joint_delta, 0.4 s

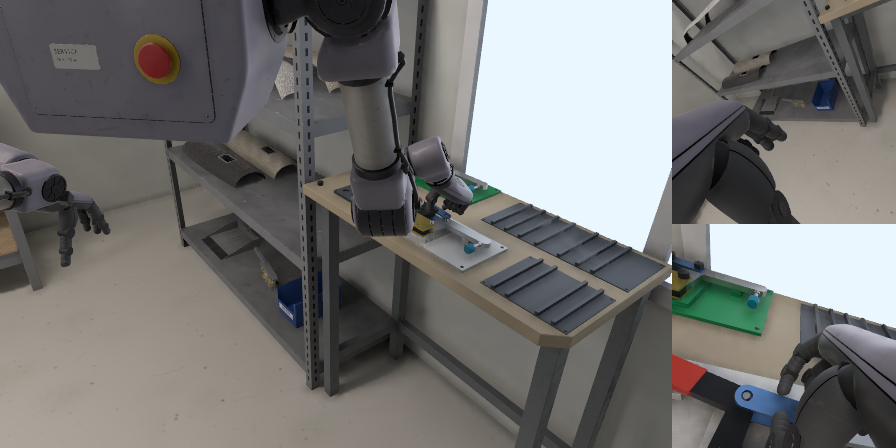R joints 13 7 71 -17 -53 71, 565 -385 38, 23 19 -95, 53 -85 -4, 9, tips 16 28 109, 22 59 111, 5 45 62, -12 43 56, -28 40 51. L joints -59 14 139 -2 -44 16, 180 300 116, 0 0 -100, -100 0 0, 96, tips 15 12 123, 26 -105 124, 5 -106 125, -16 -106 122, -40 -102 103. Torso joints 629. Base. Camera -571 -305 628, 86 14 -49, 16 -99 0

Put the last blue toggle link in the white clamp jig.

R502499483496513506491t503512495i499489494m500500500r500499501l500499501 L499500500500500501500 B500500500
